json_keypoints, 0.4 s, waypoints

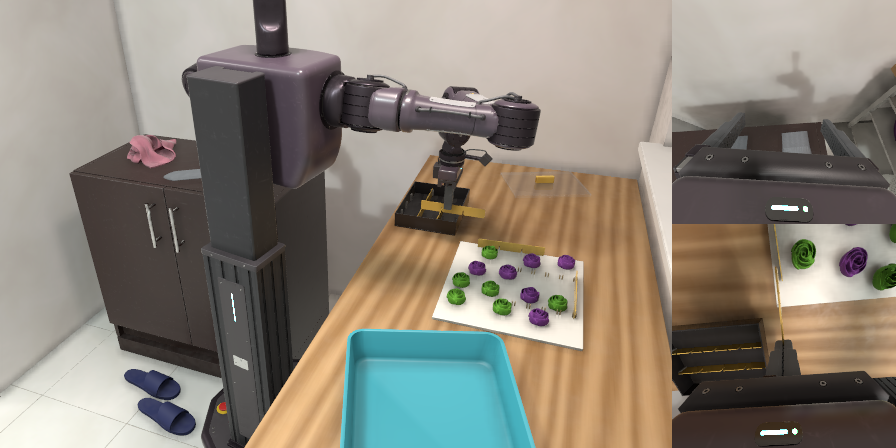R 354 -327 121, 0 0 -100, -99 -17 0, 1. L 571 344 233, 73 18 -66, 8 -98 -18, 110. Base. Camera -956 -776 809, 75 46 -48, 51 -86 -2
{"right": {"points": [354.3, -327.4, 241.5, 364.7, -325.7, 121.5, 344.3, -329.2, 121.5]}, "left": {"points": [483.1, 323.0, 312.5, 575.9, 280.6, 221.8, 565.9, 408.1, 245.1]}, "base": [0.0, 0.0, 0.000]}

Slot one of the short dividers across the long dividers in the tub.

{"right": {"points": [441.8, -233.3, 225.4, 452.3, -231.6, 105.5, 432.6, -235.0, 105.4]}, "left": {"points": [483.2, 323.6, 312.2, 576.0, 281.1, 221.6, 566.0, 408.6, 244.8]}}
